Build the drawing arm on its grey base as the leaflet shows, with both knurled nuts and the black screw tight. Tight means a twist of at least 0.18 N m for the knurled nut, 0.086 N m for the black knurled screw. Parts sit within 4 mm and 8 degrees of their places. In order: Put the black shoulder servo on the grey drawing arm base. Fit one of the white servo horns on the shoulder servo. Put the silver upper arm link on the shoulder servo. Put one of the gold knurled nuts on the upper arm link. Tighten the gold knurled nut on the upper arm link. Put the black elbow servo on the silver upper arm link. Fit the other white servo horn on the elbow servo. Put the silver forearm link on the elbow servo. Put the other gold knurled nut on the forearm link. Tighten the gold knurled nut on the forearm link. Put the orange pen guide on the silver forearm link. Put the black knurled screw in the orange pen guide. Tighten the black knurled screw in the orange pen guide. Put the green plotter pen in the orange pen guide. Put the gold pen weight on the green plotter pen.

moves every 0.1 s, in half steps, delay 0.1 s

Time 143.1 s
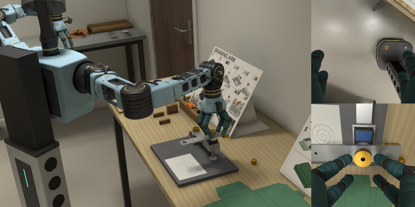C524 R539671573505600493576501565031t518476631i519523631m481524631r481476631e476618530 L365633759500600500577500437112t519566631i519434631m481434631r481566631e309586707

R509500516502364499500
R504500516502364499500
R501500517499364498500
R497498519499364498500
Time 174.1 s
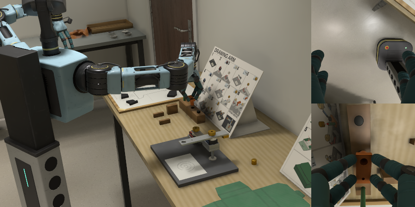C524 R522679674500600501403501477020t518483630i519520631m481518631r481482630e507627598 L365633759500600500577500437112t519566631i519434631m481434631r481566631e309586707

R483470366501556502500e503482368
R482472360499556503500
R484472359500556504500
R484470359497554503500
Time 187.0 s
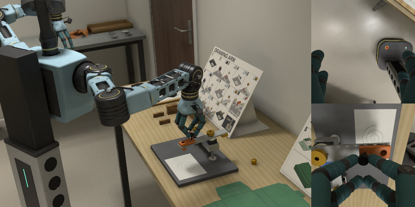C524 R516669573497600506406499465011t518486630i519514630m481508628r481492628e458619523 L365633759500600500577500437112t519566631i519434631m481434631r481566631e309586707

R499496498
R499492498e500506500
R499488498e503510501
R499484498e503506501
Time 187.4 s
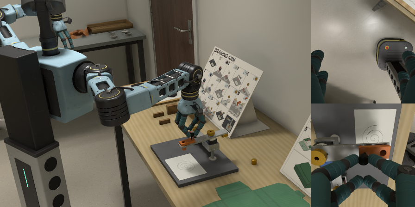C524 R516668573497600506406499465011t518486630i519514630m481508628r481492628e458620523 L365633759500600500577500437112t519566631i519434631m481434631r481566631e309586707

R499480498
R499478498
R498484501
R498492501
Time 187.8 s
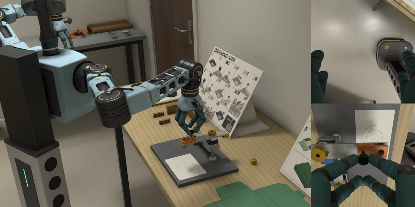C524 R516665573497600506406499465012t518486630i519514630m481508628r481492628e459620523 L365633759500600500577500437112t519566631i519434631m481434631r481566631e309586707

hold
hold
R498504496505500496500
R498506496508500492500
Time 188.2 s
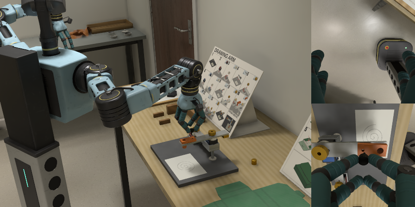C524 R516665573497600507406500465012t518486630i519514630m481508628r481492628e458620523 L365633759500600500577500437112t519566631i519434631m481434631r481566631e309586707

R498508494511500489500
R498508494511500489500
R498508496508500492500
R499504498505500496500
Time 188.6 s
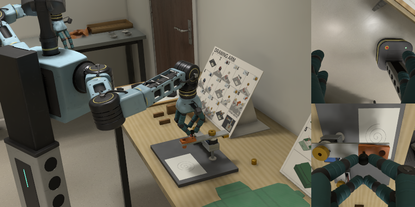C524 R516667573503599513406507466012t518486630i519514630m481508628r481492628e453622521 L365633759500600500577500437112t519566631i519434631m481434631r481566631e309586707

hold
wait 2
R499500498
R499502498
R499506498
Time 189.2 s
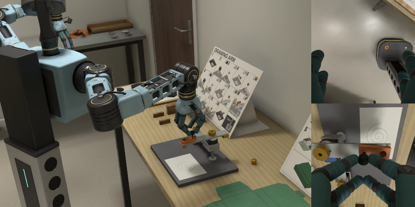C524 R516667573504599513406508466012t518486630i519514630m481508628r481492628e453622521 L365633759500600500577500437112t519566631i519434631m481434631r481566631e309586707

R500506500
R500506500
hold
R499502498
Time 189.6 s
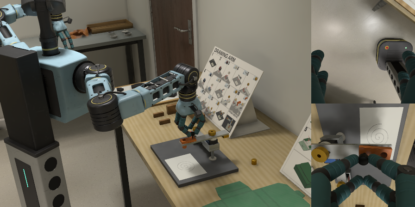C524 R517668573504599513406508466012t518486630i519514630m481508628r481492628e453622521 L365633759500600500577500437112t519566631i519434631m481434631r481566631e309586707

hold
hold
hold
R498500501
R498502501
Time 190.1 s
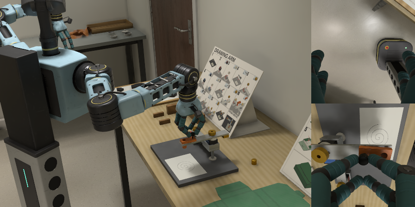C524 R517668573504599513406508466012t518486630i519514630m481508628r481492628e453622521 L365633759500600500577500437112t519566631i519434631m481434631r481566631e309586707

R498504501
R498504501
R498502501
R498500501
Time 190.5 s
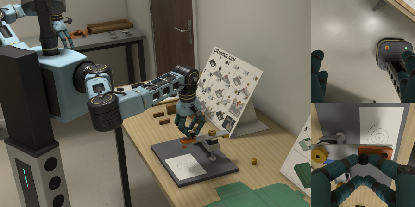C524 R516669573504599513406508466012t518486630i519514630m481508628r481492628e453622521 L365633759500600500577500437112t519566631i519434631m481434631r481566631e309586707

hold
hold
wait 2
R498500501
hold
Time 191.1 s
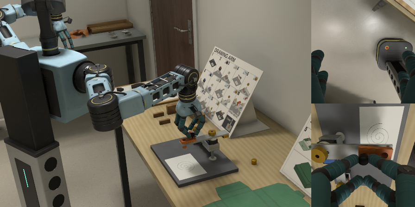C524 R516669573504599513406508466012t518486630i519514630m481508628r481492628e453622521 L365633759500600500577500437112t519566631i519434631m481434631r481566631e309586707

hold
hold
hold
R498500501
hold
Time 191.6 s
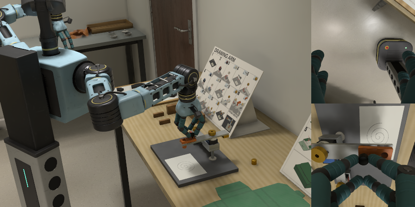C524 R516669573504599513406508466012t518486630i519514630m481508628r481492628e453622521 L365633759500600500577500437112t519566631i519434631m481434631r481566631e309586707

R497502499
hold
R499504498
hold
